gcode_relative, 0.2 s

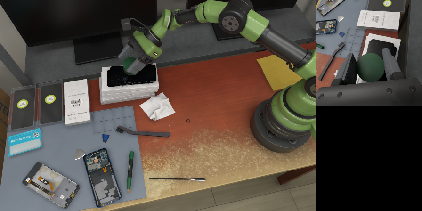R 443 -254 143, 76 24 -60, 30 -95 0, 51. Camera 456 250 753, -10 -48 -87, -98 21 0

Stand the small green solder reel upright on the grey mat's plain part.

G91 G1 X0.1 Y0.3 Z0.5 A-0.1 B0.2 C0.2 S41.0
